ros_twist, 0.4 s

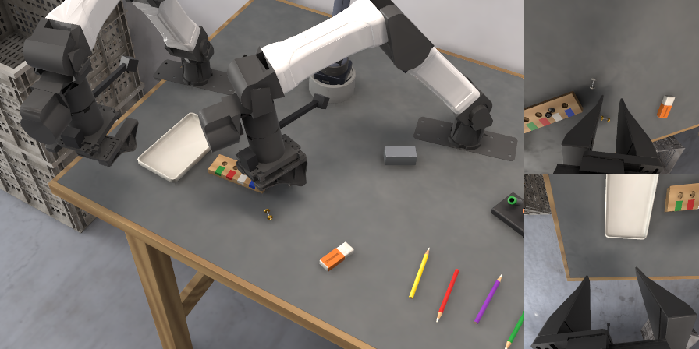R 398 -294 117, -8 3 -100, -1 100 3, 75. L 318 29 56, 1 18 -98, 57 80 16, 27. Camera 1032 261 902, -61 -26 -75, -36 93 -3

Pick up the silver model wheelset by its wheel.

right_twist: {linear: {x: 0.000, y: 0.000, z: 0.000}, angular: {x: 0.00, y: 0.00, z: 0.00}}
right_gripper: {position: 0.075}
left_twist: {linear: {x: -0.006, y: -0.028, z: -0.030}, angular: {x: 0.03, y: 0.00, z: -0.10}}
left_gripper: {position: 0.027}
